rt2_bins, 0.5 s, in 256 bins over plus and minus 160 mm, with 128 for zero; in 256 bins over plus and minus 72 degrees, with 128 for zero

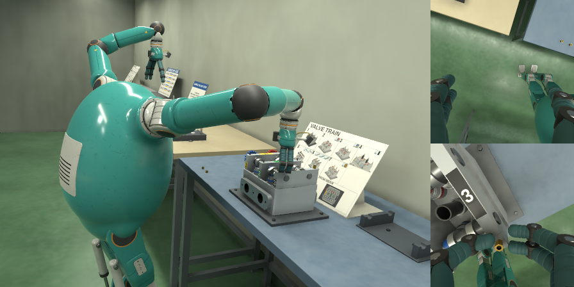R 349 -441 1033, 0 0 -100, -65 -76 0, 15, tips 0 -18 130, 12 15 131, -12 14 130. L 338 430 1254, 0 0 -100, 0 -100 0, 126, tips 0 75 145, 12 -74 147, -12 -74 147. Base. Camera -558 -1203 1400, 61 76 -24, 79 -61 7

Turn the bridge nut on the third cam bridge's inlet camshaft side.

0 125 150 128 128 128 128 229 128 128 128 128 128 128 128 128 128 128 128 128 128 128 128 0 128 128 128 128 128 128 128 128 128 128 128 128
